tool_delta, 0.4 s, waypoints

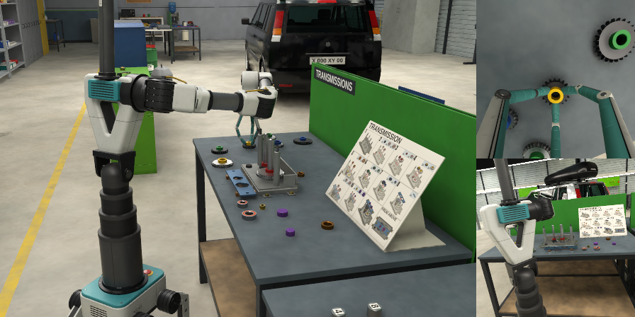R 49 636 2139, 0 100 0, -67 0 74, 24, tips 0 -18 198, 15 9 198, -16 9 198. Base. Camera 665, 0 32 95, 100 0 0

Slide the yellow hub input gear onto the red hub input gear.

R539442429500500500485t500518494i476486490m525486490 B500500500
